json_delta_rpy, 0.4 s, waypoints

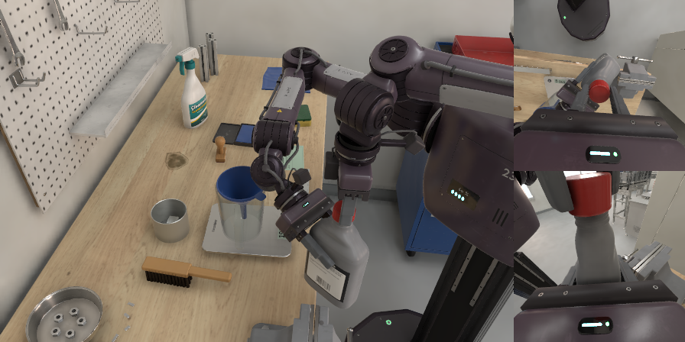R 395 -112 1090, -12 91 -39, 99 13 0, 57. L 393 -116 1202, 0 0 -100, 68 73 0, 38. Camera 833 223 1739, -45 -62 -64, -81 59 0

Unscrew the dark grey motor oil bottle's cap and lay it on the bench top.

{"right": {"position": {"x": 1.1, "y": -1.6, "z": 2.2}, "rotation": {"roll": 0.1, "pitch": 0.0, "yaw": 0.0}, "grip": 0.43}, "left": {"position": {"x": -3.3, "y": 5.8, "z": 44.5}, "rotation": {"roll": 0.0, "pitch": -0.1, "yaw": 0.0}, "grip": 0.26}}
